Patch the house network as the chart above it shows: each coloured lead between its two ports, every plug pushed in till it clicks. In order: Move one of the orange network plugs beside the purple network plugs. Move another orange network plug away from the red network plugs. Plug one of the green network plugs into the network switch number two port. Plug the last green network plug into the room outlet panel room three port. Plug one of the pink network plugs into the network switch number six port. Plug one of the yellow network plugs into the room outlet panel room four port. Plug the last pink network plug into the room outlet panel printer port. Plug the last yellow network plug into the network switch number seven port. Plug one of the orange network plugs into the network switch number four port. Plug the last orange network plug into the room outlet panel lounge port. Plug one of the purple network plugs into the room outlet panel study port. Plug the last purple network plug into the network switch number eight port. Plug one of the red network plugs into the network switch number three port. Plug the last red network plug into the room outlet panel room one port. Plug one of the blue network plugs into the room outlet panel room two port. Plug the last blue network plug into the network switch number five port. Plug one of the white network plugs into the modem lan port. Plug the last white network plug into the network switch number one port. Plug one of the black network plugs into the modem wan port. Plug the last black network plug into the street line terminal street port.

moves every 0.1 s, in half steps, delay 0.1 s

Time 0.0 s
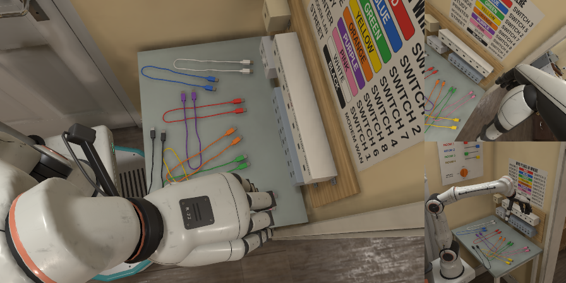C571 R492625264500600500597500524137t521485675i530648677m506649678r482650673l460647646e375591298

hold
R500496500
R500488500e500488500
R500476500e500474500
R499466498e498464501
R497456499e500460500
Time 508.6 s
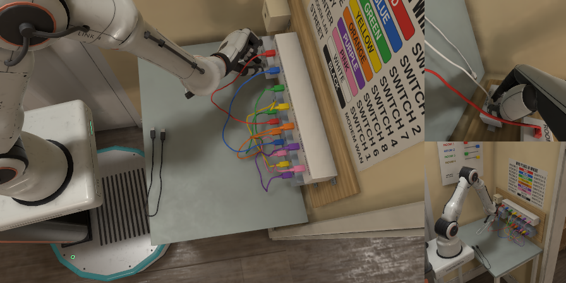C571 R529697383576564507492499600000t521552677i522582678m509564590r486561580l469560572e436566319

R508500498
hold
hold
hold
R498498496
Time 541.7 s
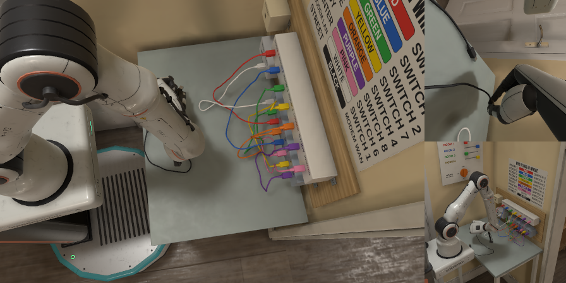C571 R467713368534563569412496547000t521552676i522583678m509564589r485560580l469560572e446571305

R550480571504546498500
R555478563504546498500
R562474555504546498500
R570470549503546496500
R576468543503544496500
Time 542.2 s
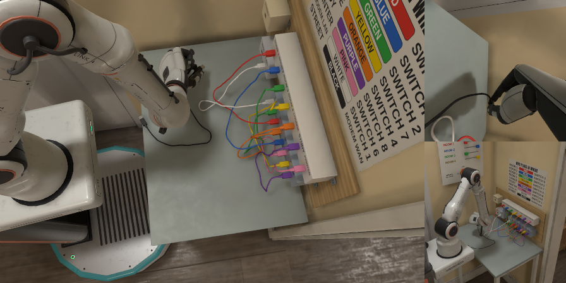C571 R483707386560563549440495580000t521552676i522583678m509564589r485561580l469560572e437566317

R577468538503542496500
R582470530501538497500
R585472522501534497500
R584476511501524497500
R580482504501518497500t502513496i502489496
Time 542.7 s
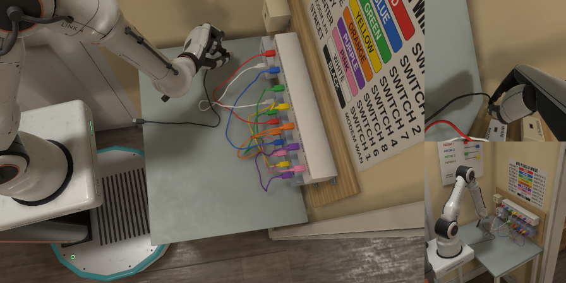C571 R505700395574563524473495596000t521552676i522583678m509564589r485561580l469560572e431565323

R567490498501510497500
R552494495501504497500
R533496494501502497500
R519496497t502510497i501490497
Rt502509498i501491498
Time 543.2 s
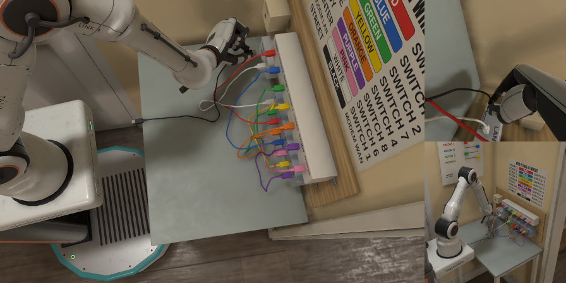C571 R522698395577562517481495598000t522552676i523583677m509564589r485561580l469560572e436568323

Rt501505499i500496499
Rm500500501l500500501
Rr500500501l501499501
Ri501494499m500499502
hold
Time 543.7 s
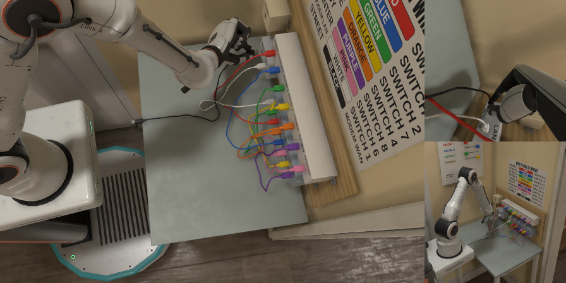C571 R522697395577561517482495598001t522552676i522584678m510564590r485561580l469559573e436568323

hold
R500496496
hold
R498498496
hold
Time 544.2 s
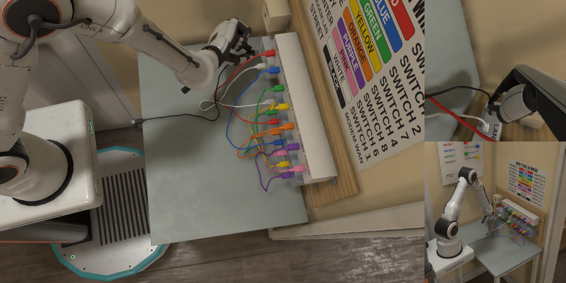C571 R523697395577561517482495598001t522552676i523584678m510563591r486560581l469559573e436568323

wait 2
R502496499498502501500
R506498499
R507498501499502503500t501507498i501493497
R506500499m500501499
R507498501500502500500t501506498i501494498
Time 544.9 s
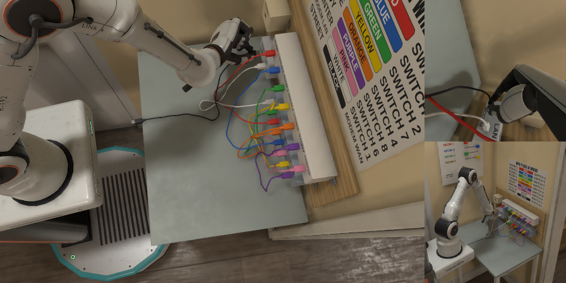C571 R524697395576563516483496598000t522552676i523583678m510563591r486560581l469559573e436568323

R508498498
R508496498
R506496499
hold
hold
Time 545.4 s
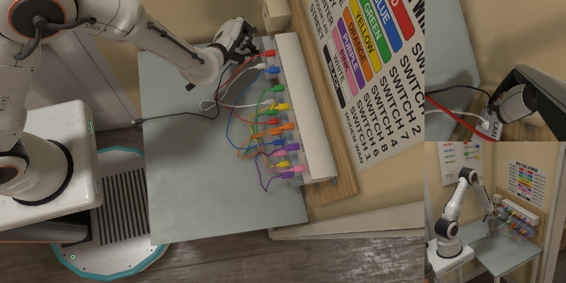C571 R526697395577563515484496599001t522552676i523584678m510564590r486560581l469559573e437569324

R499498498
hold
R501498497
R503500496
R505500497t501507498i501493498r500501499l500501499
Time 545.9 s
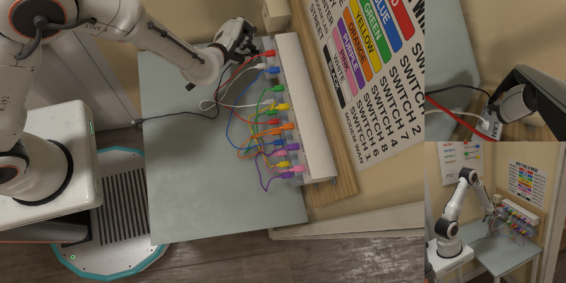C571 R527698395577563515484496599001t522552676i523584678m510564590r486560581l469559573e437569324

R508500498t501508498i501492498m500500499
R508498498t501509497i501490497
Rt500511497i501489497
R506496499501500497500t501513496i502487496
Rt501514496i502485495
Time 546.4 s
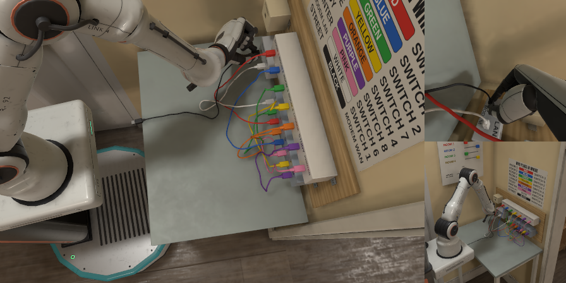C571 R527698395577562515483497599000t523552676i523583678m510564589r486561580l469560572e437569324

Rt501516495i502484494
R504498498500500500500
R501496497t501515495
R498496496i502485495
R495496498t501511497i502489497
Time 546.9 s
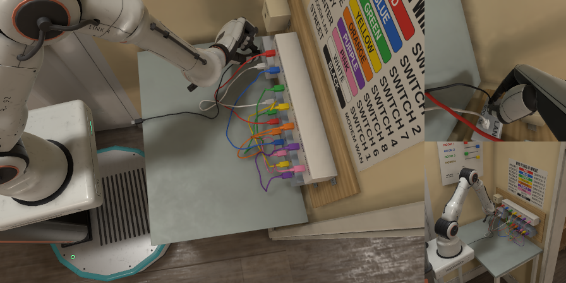C571 R528698395577562515483497599000t522553676i522583678m510564589r486561580l469560572e437569324

Rt501504499i501496499
R494496497t500499500i500500499
R486492496i499501500
R477490495
R475496495
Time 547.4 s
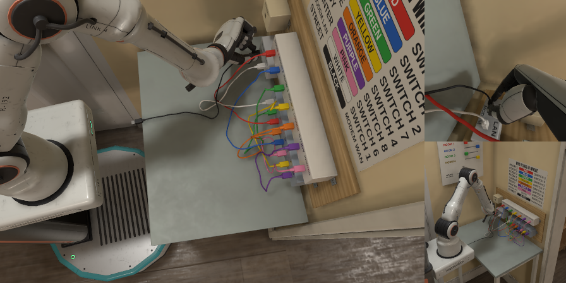C571 R526697395577562515483496599003t522550676i522585678m510564589r486561580l469560572e437569324

R482502496i500499500
R489504497i500498500
Rt500498500i500499500m500500503r500498505l500500503
Rm499498510r500499506l501497507
R499496498t500497501i500501500m499499507r500495507l502495506
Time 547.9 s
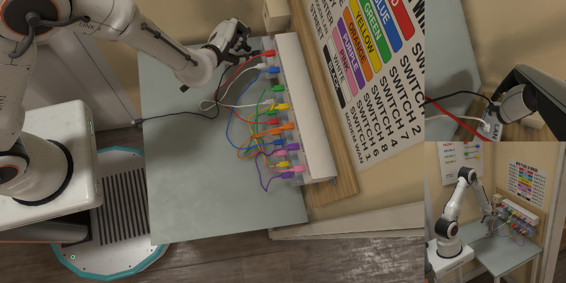C571 R522698395577562515483497599003t522550676i522584678m510564591r486560582l468559574e435567324

Rm499499510r500498507l501497506
R498500496t500499500m500500508r500499507l500501504
R498506496t499503500i500497500m500500508r500500506l500500505
Rt499506500i500494500m500500504
Rt500505500r500500501l501499502
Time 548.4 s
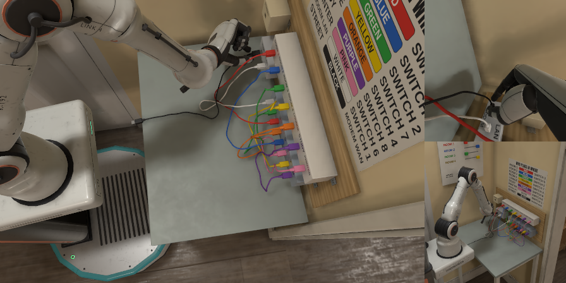C571 R522699394577562515483497599002t521550677i522584678m509562605r486557593l469556583e435568324

Rt500505500i501494500
R496498497t500505500i501494500
Ri501494500
Rt501506498i501493498m500500499
Rt502516495i503483494m500500496r500501496l500501497
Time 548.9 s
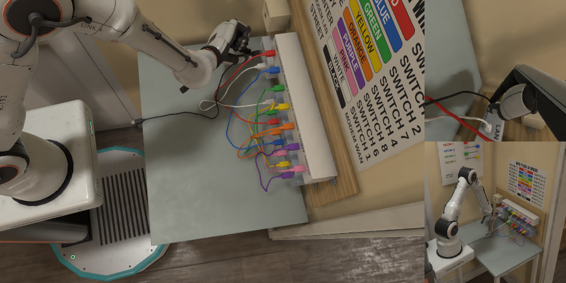C571 R522699394577562515483497599000t521554678i523577680m509562606r486557594l470555584e436568324

Rt502525491i504475490m500499495r500500496l501500496
Rt502526491i504474490m500500495r500500496l501501496
Rm500500495r500500496l501501496
Rt502519494i504480493m500500496r500500496
Rt501511496i499487495m500500496r500501496l500501497
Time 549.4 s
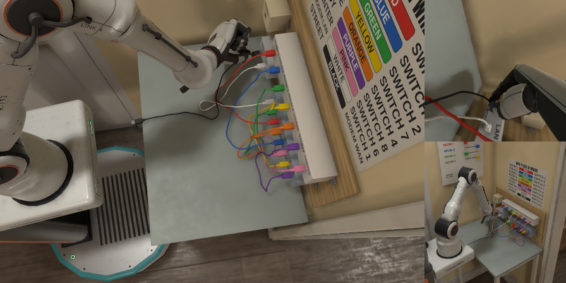C571 R522699394577562515483497599000t521560676i528575679m509562598r486557588l470557579e436568324

Rt502503499i497492497m500500496r500501496l500501497
hold
Rm500501498r499502498
Rm500501500r499501500
R501496497l500500501
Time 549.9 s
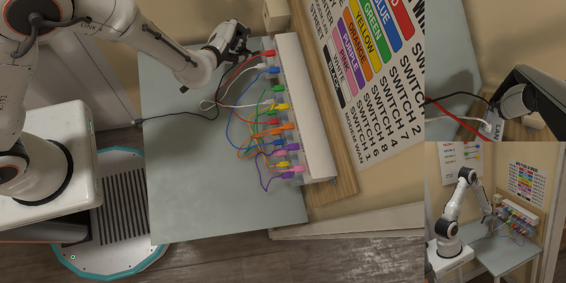C571 R522699394577562515483497599000t518560676i524573678m509562593r486559583l470558575e436568324

R504494500t503506499i501493498m500500501
R507492501t503507498
R512494501i501492497m500500499r500501498l501500499
R519496501t503504499i500496499m500500501r500500501l501499500
R521498500t504507498i501494498m500500503r500499503l501499502
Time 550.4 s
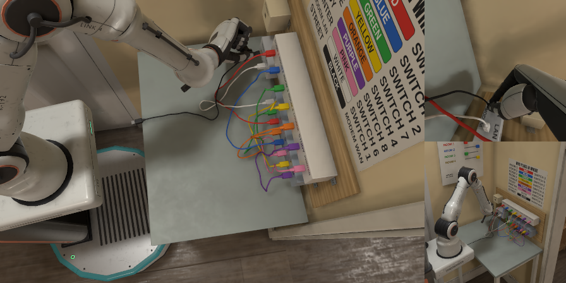C571 R523698395577562515483497599000t518558676i524573678m509563594r486559583l469558576e436568324

R522500499t504512496i502489496m500500502r500500502l501499502
R522502499t504512497
R522502499t505515496i502487495m500500499r500501499l500500499
Rt505516495i502485494m500500498r500501498
Ri502486495l500501498
hold
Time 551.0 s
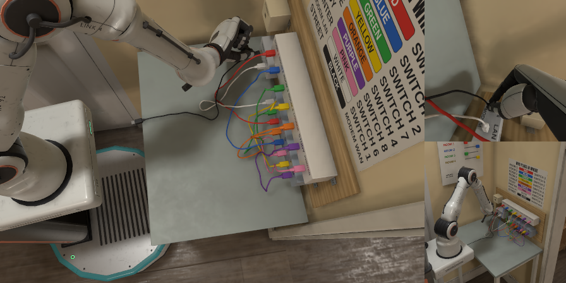C571 R524697395576563516483497598000t518559676i525573678m509563595r486559584l469557577e436568324

Rt505517494i502484494m500500499r500500499
R519504497t505515495i501485494m500500499
R512502498r500500499l501500499
R505498497m500500499r499501499
R501496497t505516495m500501498r499501498
R494498497t505517494i503482493l500501499
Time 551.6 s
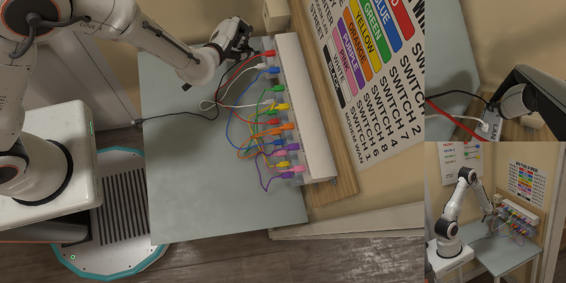C571 R524697395577562515483496598000t518559676i524573678m509563593r486560583l470558575e435568324

Rt505510496i502489496m500500502r500499501l501500501
Rt504498499i500502499r500500505l501497504
Rt504490501i499510500m500500508r500499507l502496507
Rt504490501i499511500m500499505r500499505l501498508
Rm500500504r500500503
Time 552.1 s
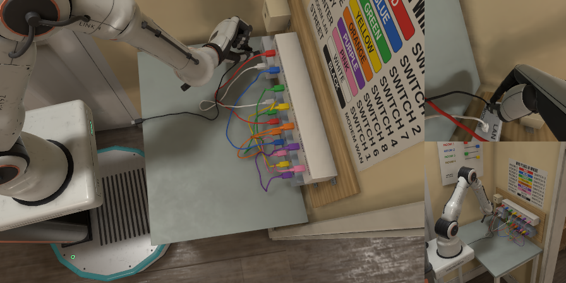C571 R523697395577562515483497599000t520554676i523578678m509563598r486559588l470555580e435567324

Rt501494500i499504500m500500503r500500503l500501504
Rt500497500m500500503r500500503
Rt500499500m500500503l500500501
R495498496m500500503r500499502
R492498493t500501500
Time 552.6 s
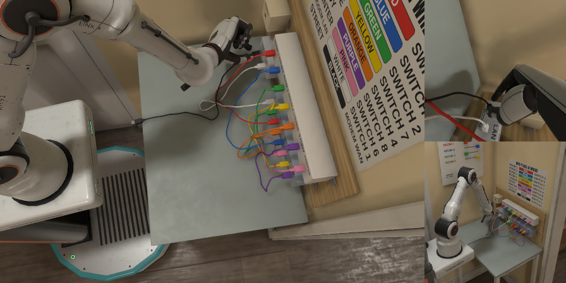C571 R523697395577562515483497599006t522547677i522585678m509563603r486559592l470555585e435567324

Rm500499502r500499501
Rr500499501
hold
R498498496
hold
R498502496
R499508494
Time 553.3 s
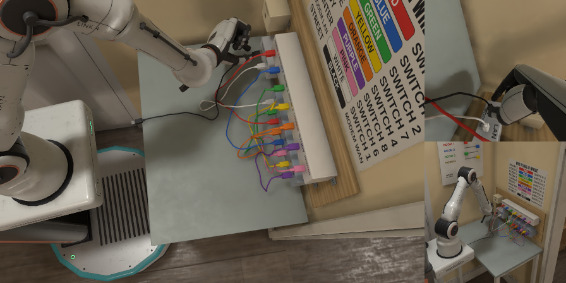C571 R522697394577562515483497599005t522548677i522585678m509562605r486557594l470555585e435567323

R500512491
R501510493
hold
R498500496
Rt500503500i500498500
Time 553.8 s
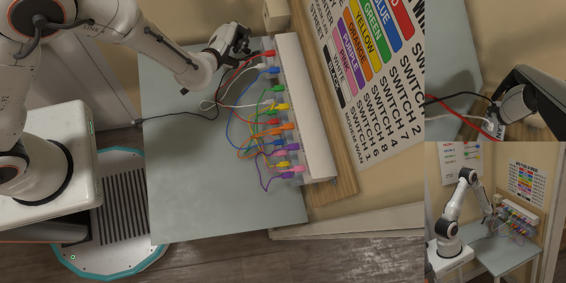C571 R522700393577562515483497599005t522548677i522585678m509562605r486557594l470555585e436569324

Rt500505500i501496500
hold
Rt500505500i501496500
Rt500504500i500496500
Rt500504500i500496500
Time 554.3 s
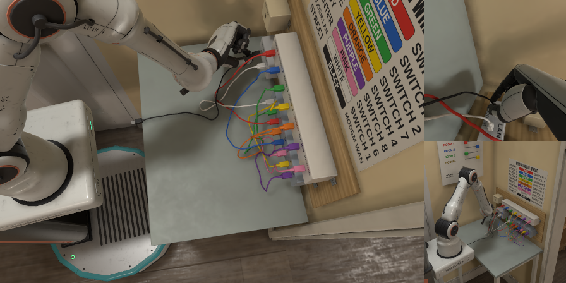C571 R522700393577562515483497599000t522554677i523580678m509562605r486557594l470555585e436569324

Rt499504500i500496500
Rt500504499i501496499
Rt501510497i502490497m500500496r500500496l501501497
Rt501515495i502485495l501501496
Ri502485495m500500495r500500496
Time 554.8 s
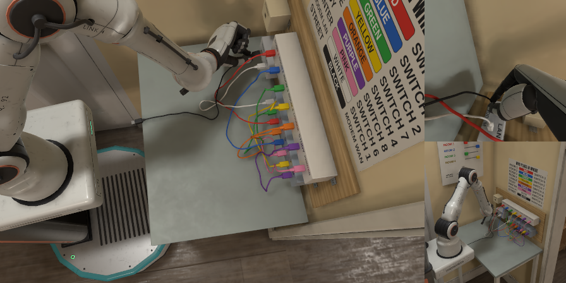C571 R522700393577562515483497599000t522556677i523578678m509562603r486557592l470556583e436568324

Rt500515495m500500495r500500496l501501496
Rt501516495i503485495r500500496
Rm500500496r500501496l501501497
Rt501517494i503484494m500500496r500501496l500501497
Rm500500496r500501496l500501497
